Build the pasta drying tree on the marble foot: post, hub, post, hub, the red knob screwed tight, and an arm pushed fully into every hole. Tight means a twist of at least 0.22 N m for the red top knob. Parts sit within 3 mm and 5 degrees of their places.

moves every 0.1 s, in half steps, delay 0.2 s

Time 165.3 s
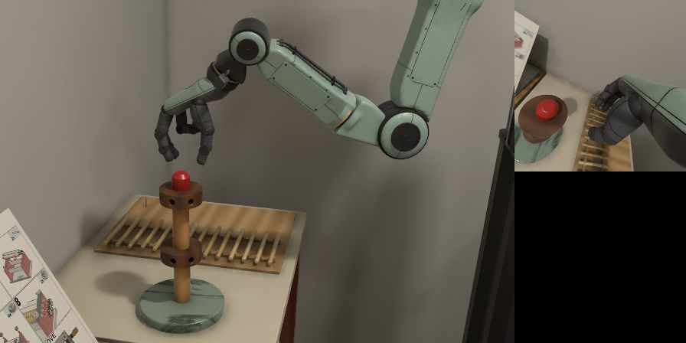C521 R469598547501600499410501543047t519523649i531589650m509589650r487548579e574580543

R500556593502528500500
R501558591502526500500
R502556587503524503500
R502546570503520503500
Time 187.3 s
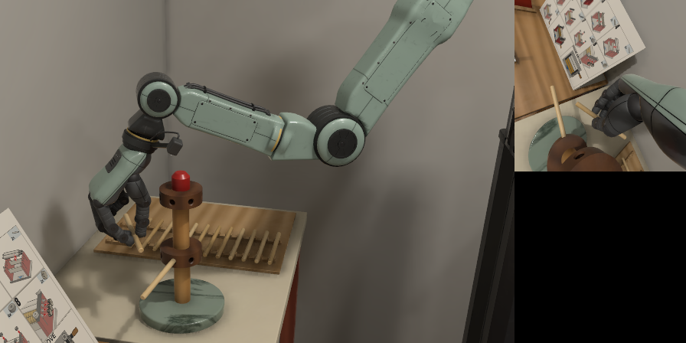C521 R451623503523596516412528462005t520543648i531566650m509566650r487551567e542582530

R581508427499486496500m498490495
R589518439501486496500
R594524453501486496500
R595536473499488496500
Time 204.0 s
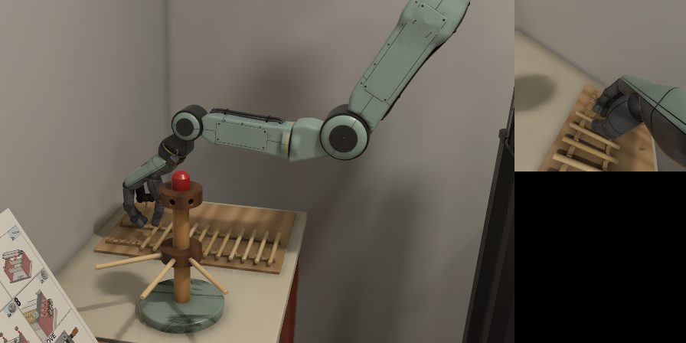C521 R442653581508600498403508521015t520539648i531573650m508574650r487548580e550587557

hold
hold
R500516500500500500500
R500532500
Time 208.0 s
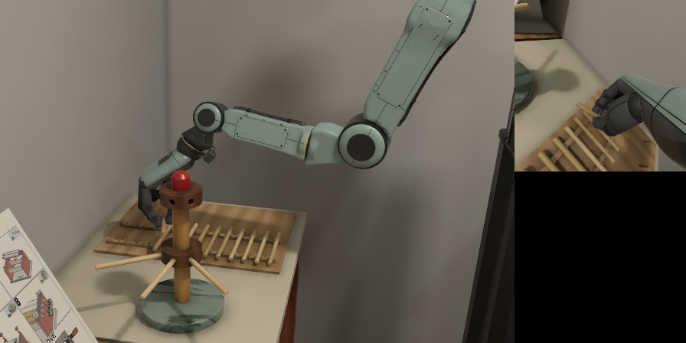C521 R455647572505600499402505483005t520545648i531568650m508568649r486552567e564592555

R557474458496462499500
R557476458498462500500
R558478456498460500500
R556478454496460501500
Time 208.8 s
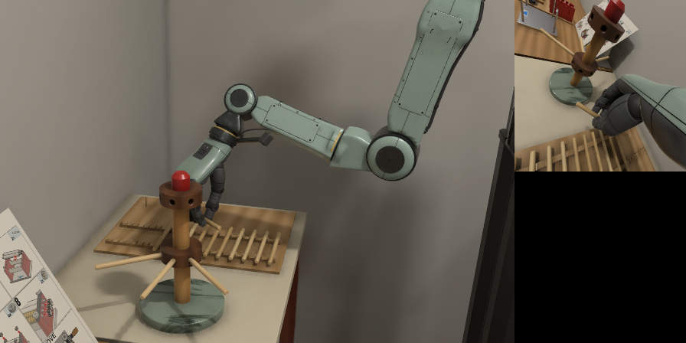C521 R480636553503600499427501431005t520545648i531568650m508568649r486552567e577596550

R554488439496460501500
R553492433496462501500
R550496428494462501500
R547500423494462501500t502517494i498490496
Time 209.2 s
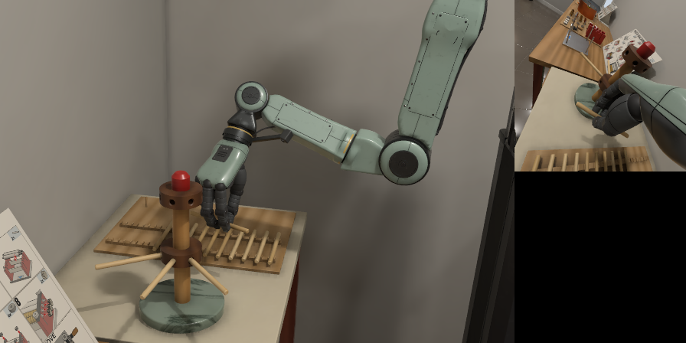C521 R491633542502600498447499415005t520545648i531568650m508568649r486552567e581597548

R540504419495462503500
R535508416495462503500
R522512427496468501500
R509514445496476499500
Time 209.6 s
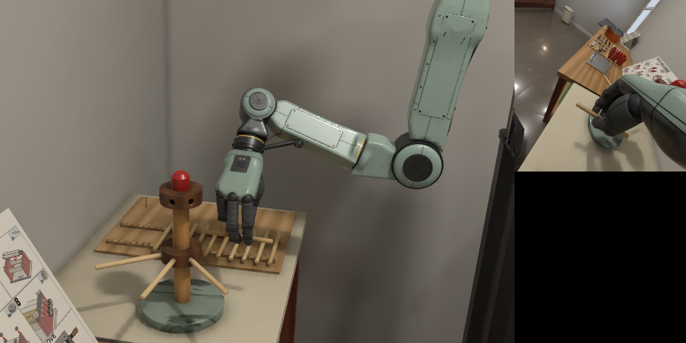C521 R501633525500600496473496404005t520545648i531568650m508568649r486552567e586597546

R501508469496486499500
hold
hold
hold
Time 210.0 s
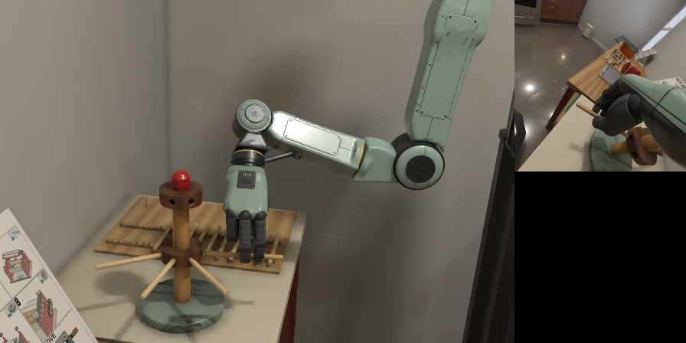C521 R504636513501600494492495400005t520545648i531568650m508568649r486552567e585597545

R493502502500502500500
R485502503500504502500
R479502501
R479500503
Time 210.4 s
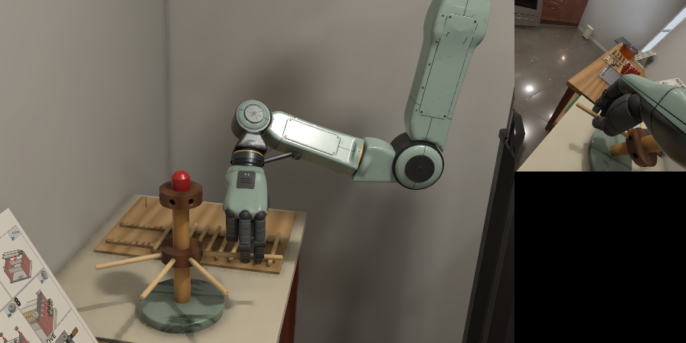C521 R503636513501600494491494401005t520545648i531568650m508568649r486552567e584597545

R475500502
R475500502
R479500501
R487500501
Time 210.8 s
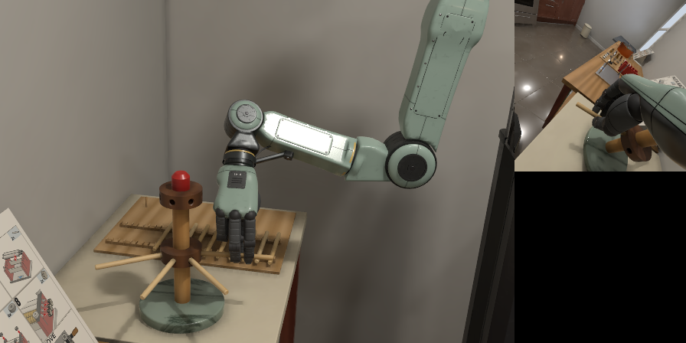C521 R498636514500600493490493401005t520545648i531568650m508568649r486552567e579596545

R494500501
hold
hold
Rt501508497i499495498m500496498
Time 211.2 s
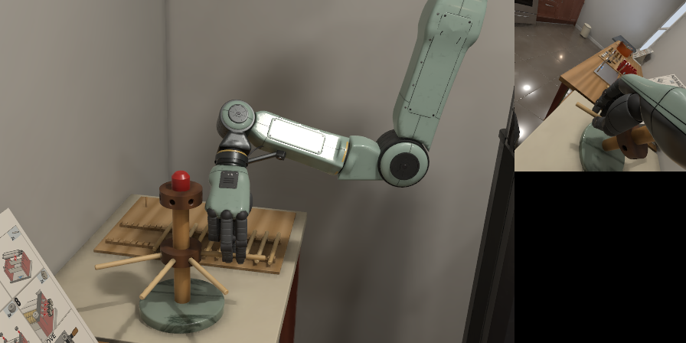C521 R495636514500600493490493401005t520545648i531568650m508568649r486552567e577596545

Rt501500500i500499500m500499500
Rt500499500i500501500m500501500
hold
Rt499500500i500501500m500501500
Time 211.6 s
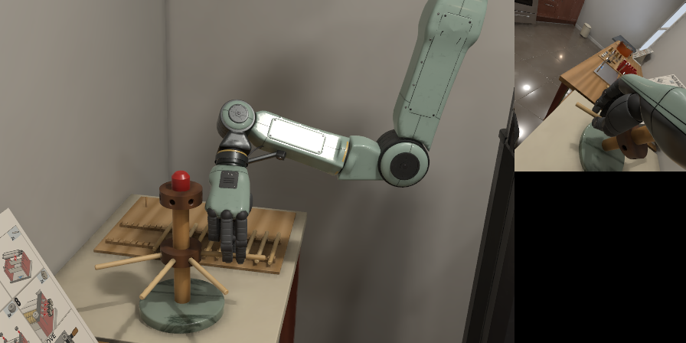C521 R495636514500600493490493401007t520543648i531569650m508569650r486552567e577596545

Ri500501500m500501500
Rt500497500i500504500m500504500
hold
Rr500499502
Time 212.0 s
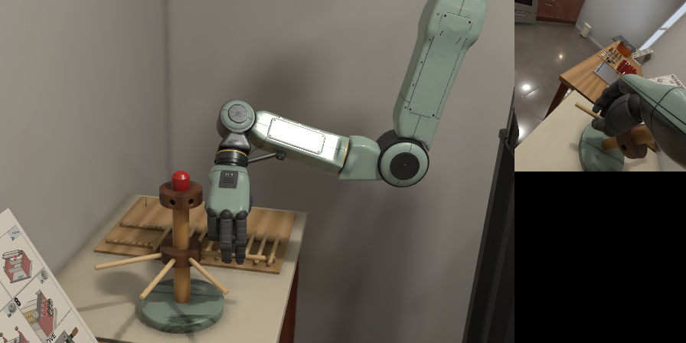C521 R495636514500600493490493401009t520542649i531570650m508570650r486552567e577596545

Rt500498500r500499506
Ri500501500r500499506
Rr501499506
Rt500499500m500501500r501499505
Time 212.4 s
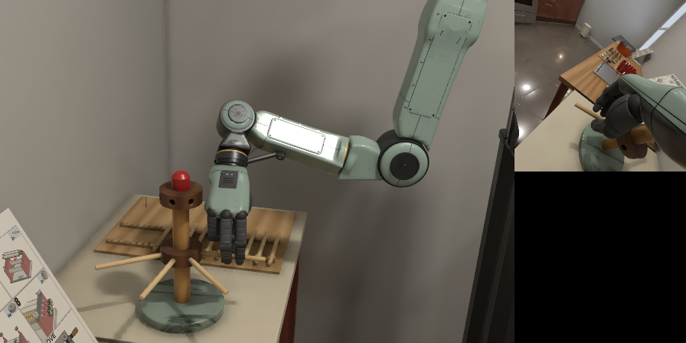C521 R495636514500600493490493401016t520539648i531573650m508574650r486551571e577596545

Rr500498505
Rr500498504
R501488502t500501500
R503468505500502500500t500505499i499498499m500497499r500500499
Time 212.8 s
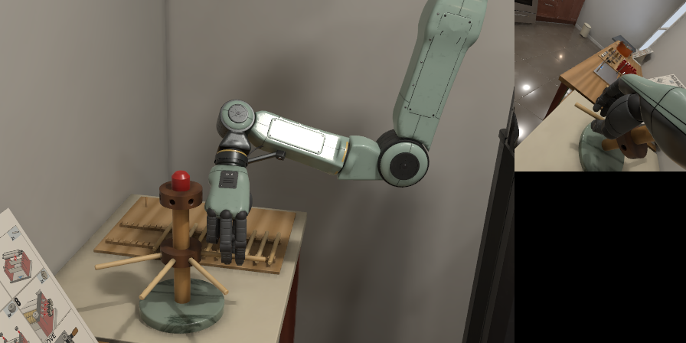C521 R495636514500600493490493401018t520538648i531574650m508575650r487550577e577596545

R513462524500510498500t499500500i499500500m501500500r500500501
R528474556502522499500t500504499i499498499m500498499r500500499
R528490581503532497500t501507498i500496499m500497499r500500497
R513502592503536497500t501510497i500495499m499495498
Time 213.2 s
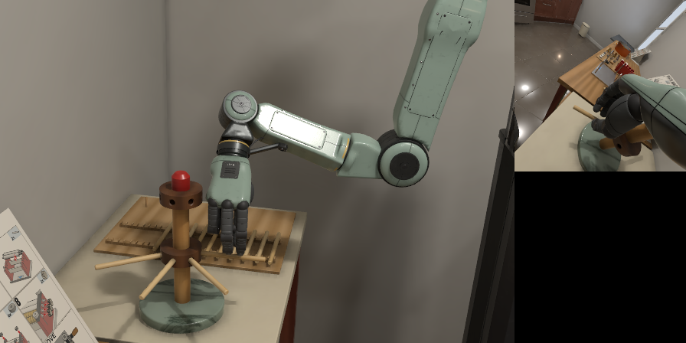C521 R497630518500600494485494401015t519540648i530574649m509574649r487548579e581597546

R489512590503536497500r500500496
R470516581503536497500t499493502i500504501m500503501r500500504
R458518572503538497500t499490503m501504502
R454520565505538497500r500500504
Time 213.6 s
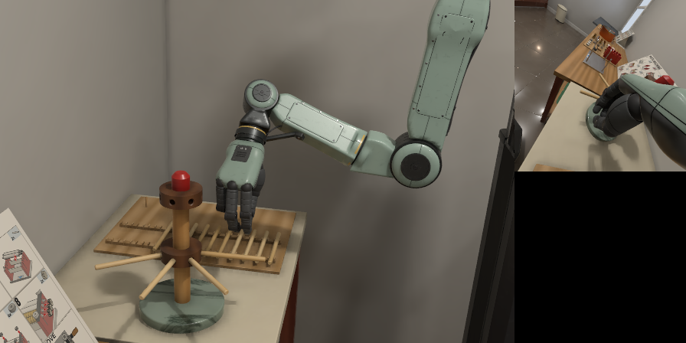C521 R498631537500600495459495409001t520549645i530569648m508569647r487548575e584597547

R451518558505536497500m500501501
R450518554505536497500
R449518549504538499500
R448520545504538499500
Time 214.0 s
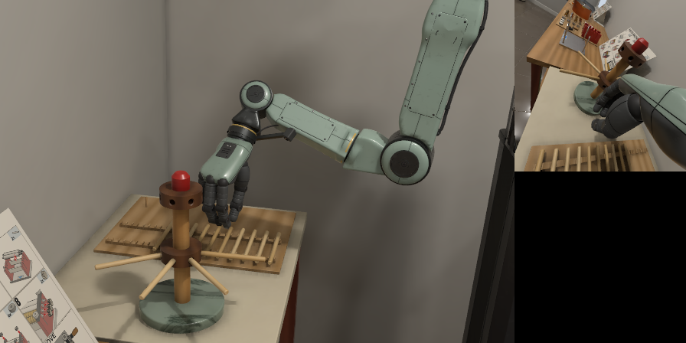C521 R489634549502600496438498422015t519539648i530573649m508573649r487548580e581597549

R448520543504538499500
R448520543504538499500
R451520542502536499500
R451520540502536499500
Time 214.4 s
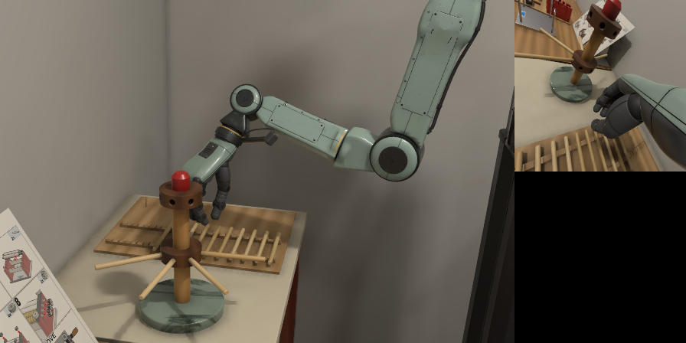C521 R477639561503600498417501445015t519539648i530574649m508574650r487548580e575595552

R451522540504538499500
R449524539504538499500
R449524539504536499500
R451526542504536499500
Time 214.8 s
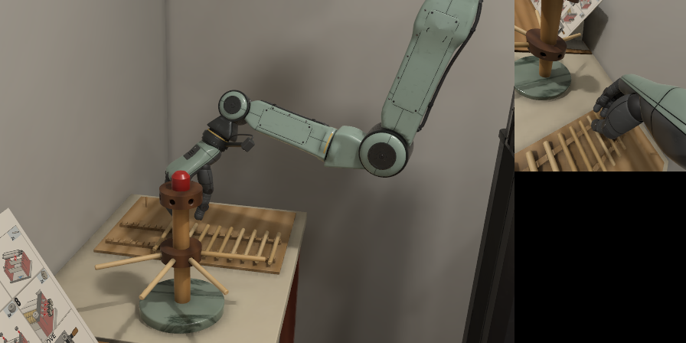C521 R466643570505600498405504470015t519539648i530574649m508574650r487548580e569594554

R453530542504538499500
R455532543504538499500
R460532538504534499500
R470532532504530499500
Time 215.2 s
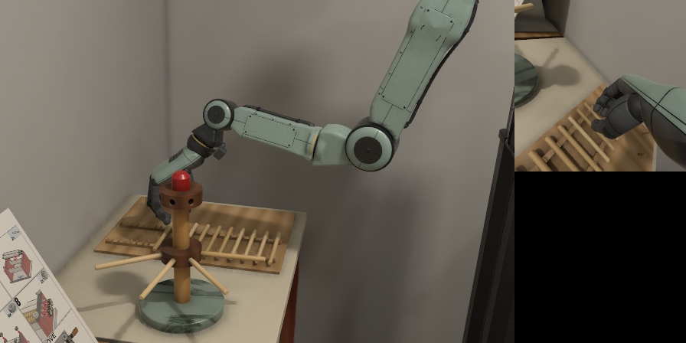C521 R457648578506600498400506494015t519539648i530574649m508574650r487548580e564592556

R483526521502522499500
R494514509502510500500
R498502501
hold
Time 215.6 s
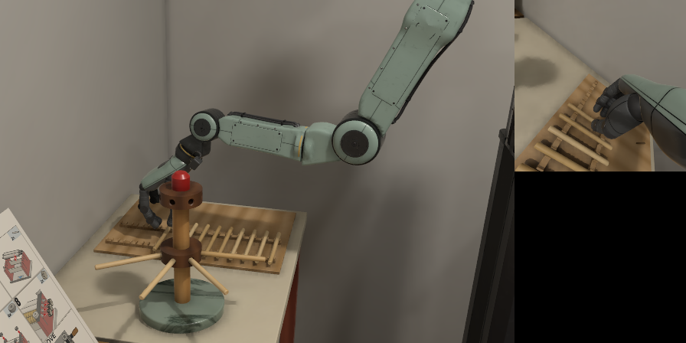C521 R450655585508600498402508517015t519539648i530574649m508574650r487548580e557590557

hold
R500518500500502500500
R500534500
R500536498
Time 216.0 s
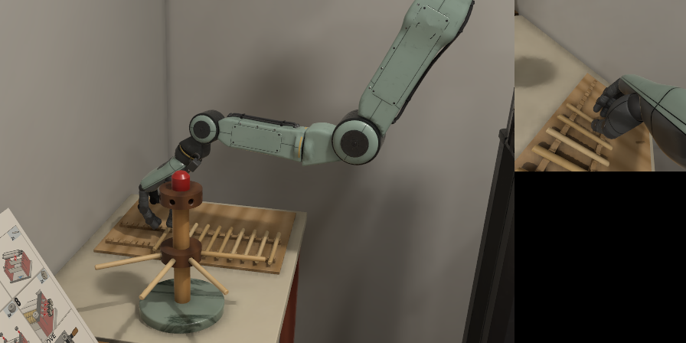C521 R450656585507600499402507517015t519539648i530574649m508574650r487548580e557590557

R500528500502500500500
R502516500
hold
hold
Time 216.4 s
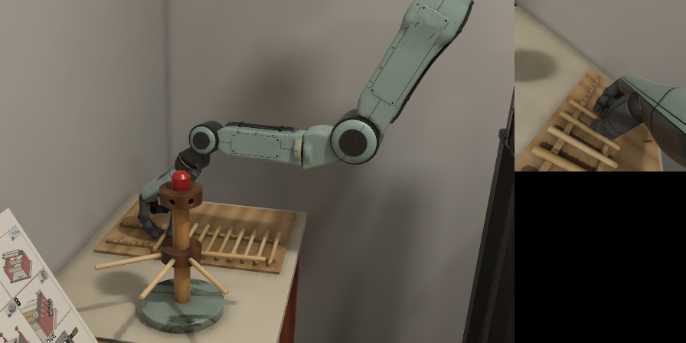C521 R450663585507600499402507518015t519539648i530574649m508574650r487548580e557589557

hold
hold
Rt500502501i500499501m500497500
Rt500504501i500497501m500495500
Rt500505500i500496500m500495500
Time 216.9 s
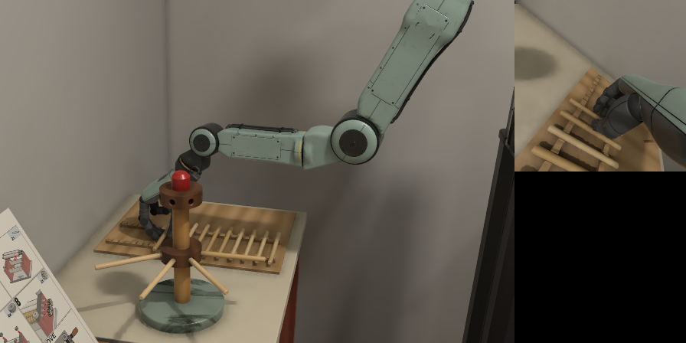C521 R450663585507600499402507518015t519540648i530574649m508573650r487548580e557589557

Rt500506500i500494500m500495500
Rt500501500i500494500m500499500
Rt500501499i500494499
Rt501510497i500497498m500496498r500500499
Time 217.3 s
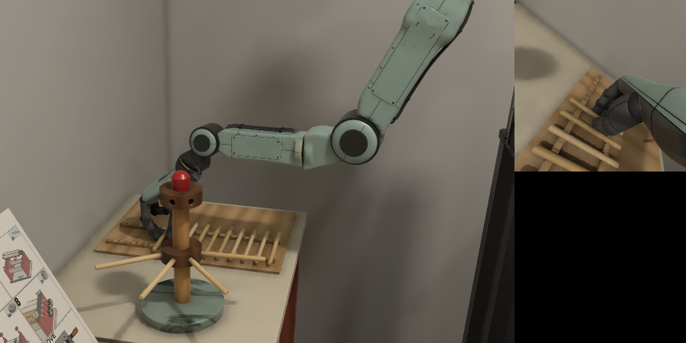C521 R450663585507600499402507518007t519543650i530569651m508569651r487548580e557589557

Rt502518494i499495497m499492496r500500496
R500492500t502523492i498492496m499490495
R500478500i498491497r500500496
R500470500r500500497
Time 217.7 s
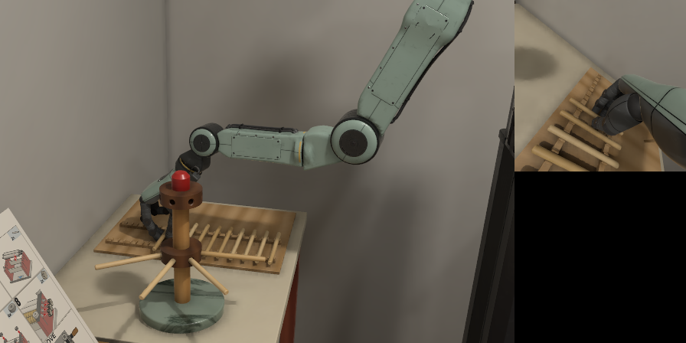C521 R450663585507600499402507518005t520544649i531568650m508568650r487548577e557590557

R498468500t502520493r500500497
R498476500r500501497
R500488500
Rr500501497
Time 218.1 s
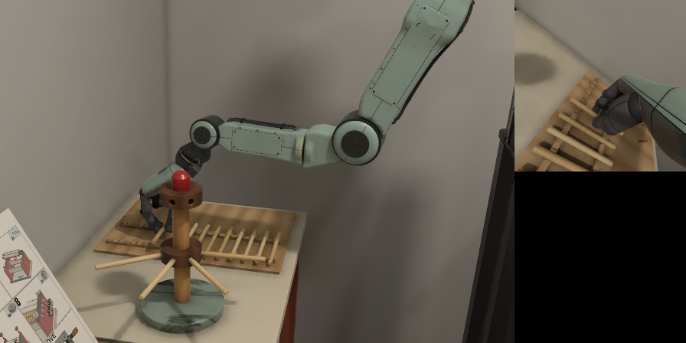C521 R450657585507600499402507518005t520545649i531568650m508568650r487548574e558590557

hold
Rr500501497
R498490491500494502500
R495474476499480504500
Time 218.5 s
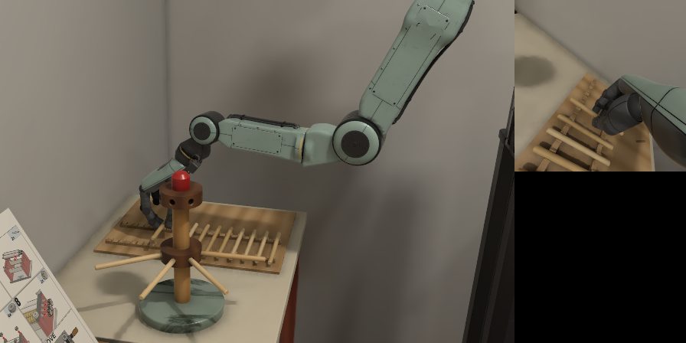C521 R450656585507600499402507518005t520545649i531568650m508568650r486550570e558590557

R492464463499470504500i498490496r500501499
R491462453497464503500
R488464448497462503500
R486468445497462505500
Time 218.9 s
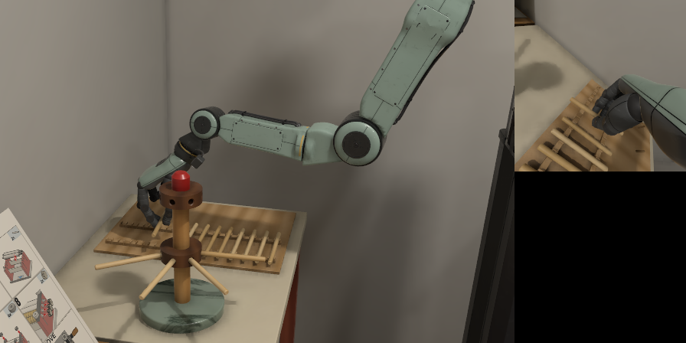C521 R449650579505600500400505502004t519544649i531568650m508568650r486551568e558590556

R485472443497462505500
R487476443497462503500
R489478444497462503500
R489482444495464503500
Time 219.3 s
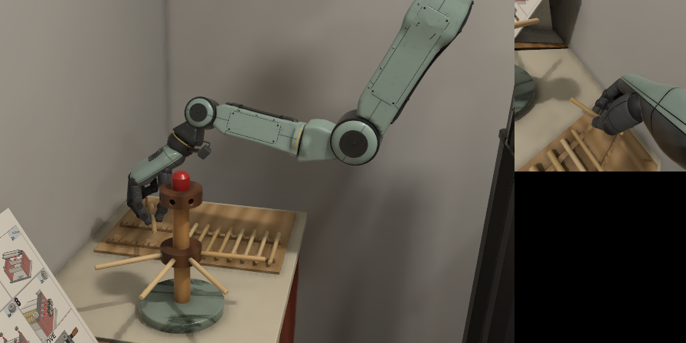C521 R446643567501600500404501473004t519544649i531568650m508568650r486551567e555589556

R489484444495464503500
R489484442497462503500
R490484440497462503500
R492486438498462501500
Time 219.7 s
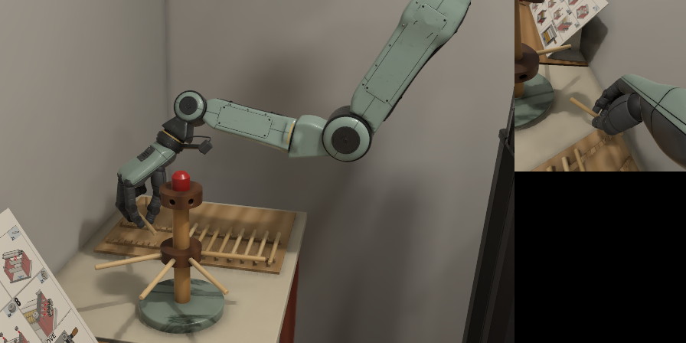C521 R444640556499600498413498450004t519544649i531568650m508568650r486551567e551587555

R496488439498462501500
R498490438497462503500
R499492442497466503500
R506496448498468501500
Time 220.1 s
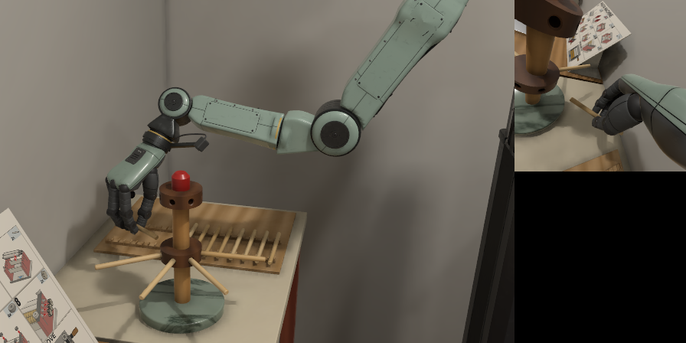C521 R442637542498600497432496427004t519544649i531568650m508568650r486551567e544584554

R506498465498476501500
R504500484
hold
hold
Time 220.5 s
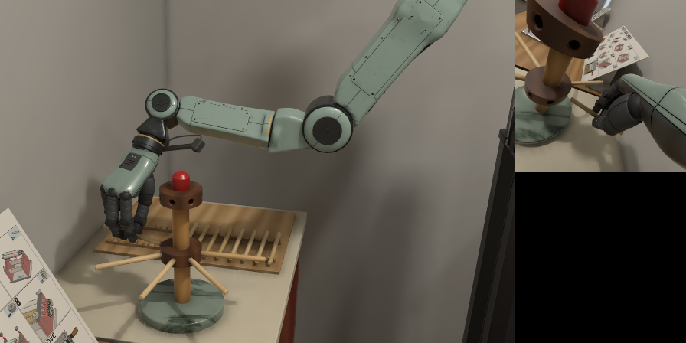C521 R443636531497600495451494413004t519544649i531568650m508568650r486551567e540581552

hold
R507502498501502502500
R514502493501504502500
R519500490
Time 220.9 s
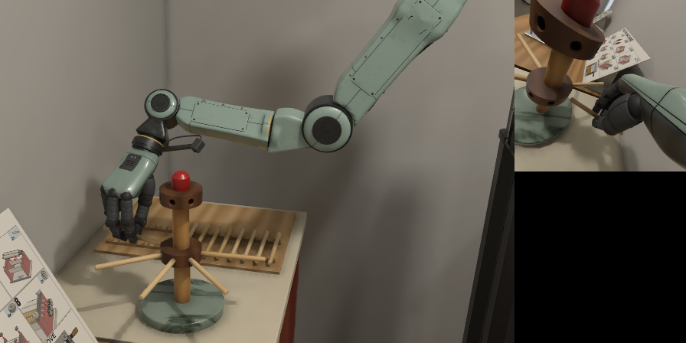C521 R443636531497600494451494413004t519544649i531568650m508568650r486551567e540581552

R519498488
R522502487
R522502487
R519502490
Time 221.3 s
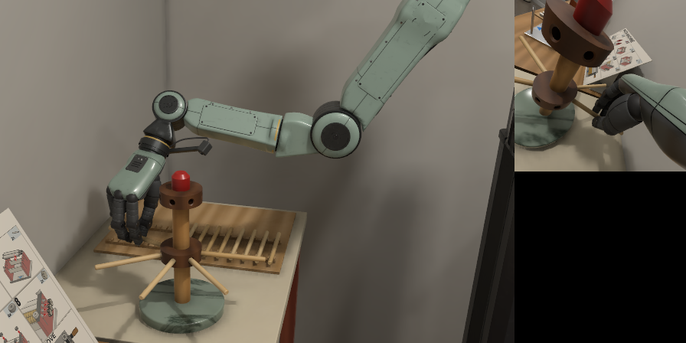C521 R446636529496600495450494414004t519544649i531568650m508568650r486551567e545584550

R512502493
hold
hold
Rt502515495i499493497m500493497
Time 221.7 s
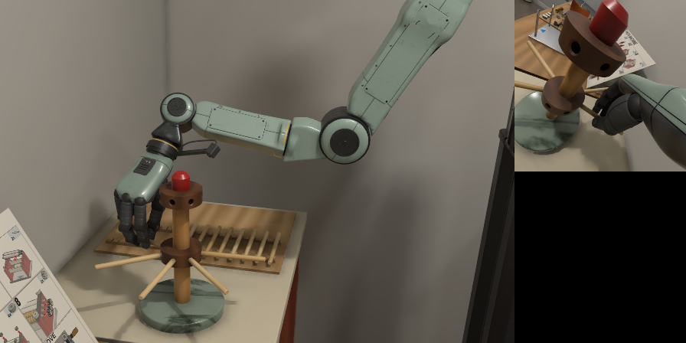C521 R450636527495600495450494414004t519544649i531568650m508568650r486551567e549586549

Rt500505498i500498499m500497499
Rt500499500i500501500m499500500
Rm500501500
Ri500501500
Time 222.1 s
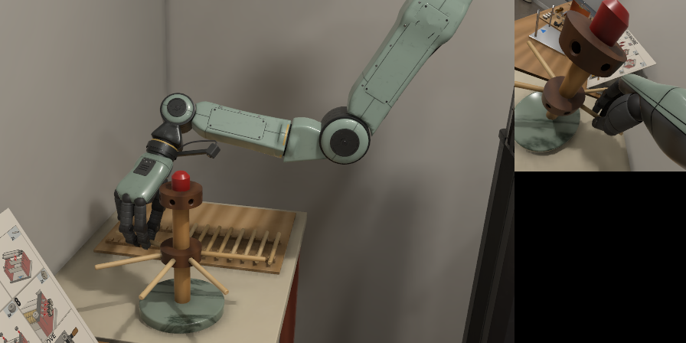C521 R450636527496600495450494414007t519543649i531569650m508568650r486551567e548586549

Rt500500499i500501500m500501500
Rt500498500i500503500m500503500
Rt500494500i500505500m500506499r500499503
Rt501495500r500498507
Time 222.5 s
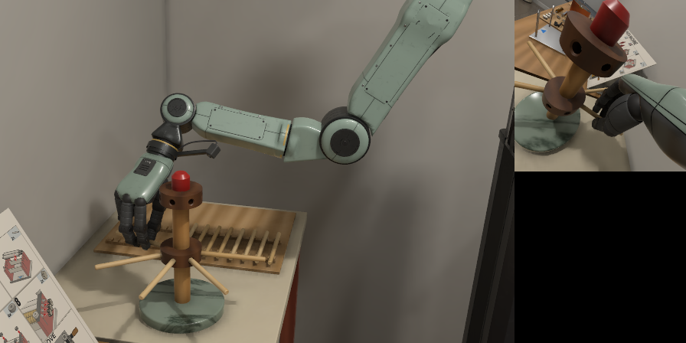C521 R450636527496600495450494414009t519542649i531570650m508570650r486551567e548586549

Rt501497500m500502500r500497508
Rr500499507
Rr500500505
Rt500501500r500500503
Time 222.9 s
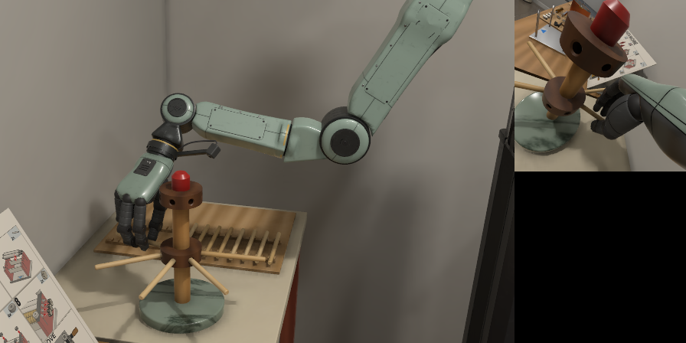C521 R450636527496600495450494414019t519537649i531575650m508575650r487548576e549586549

hold
Rr500500501
R502496500t500502500i500499500m500499500
R501478502t500503500
R502462509500506500500t500507498i499497499m500497499r500500498
